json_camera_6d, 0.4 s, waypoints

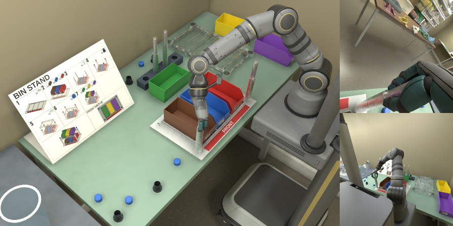R 110 46 1283, -1 67 74, 6 74 -67, 12, tips 13 22 104, 18 46 105, 4 47 105. Base. Camera 1146, 1 -67 -74
{"arm": {"position": [0.110, 0.046, 1.283], "rotation": [0.998, -0.040, 0.046, 0.060, 0.741, -0.668], "gripper": 0.012, "thumb": [0.013, 0.022, 0.104], "index": [0.018, 0.046, 0.105], "middle": [0.004, 0.047, 0.105]}, "base": [0.000, 0.000, 0.000]}

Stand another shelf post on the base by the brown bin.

{"arm": {"position": [0.109, 0.046, 1.283], "rotation": [0.968, 0.192, -0.164, -0.252, 0.718, -0.648], "gripper": 0.000, "thumb": [0.016, 0.036, 0.100], "index": [0.017, 0.036, 0.101], "middle": [0.004, 0.045, 0.104]}, "base": [0.000, 0.000, 0.000]}
